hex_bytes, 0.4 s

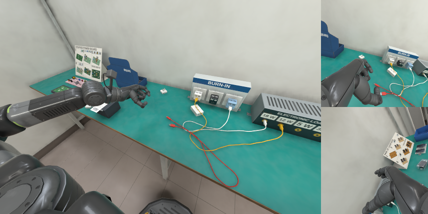R 484 72 204, 1 24 97, 98 18 -6, 96, tips 15 -12 123, 21 106 124, 4 106 125, -13 107 122, -28 104 102. L -70 316 390, 78 61 -11, -14 0 -99, 29, tips 16 -17 107, 16 -77 108, 7 -44 74, -10 -40 66, -21 -40 60. Base. Head 28 37. Camera 505, -4 68 73, 100 5 0

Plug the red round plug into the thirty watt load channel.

7FE80C8038008008000008008008008008008008008008008008008008008008008057FD806800800800B408008008008008008008008008008008008008008008007F4C417FE800800
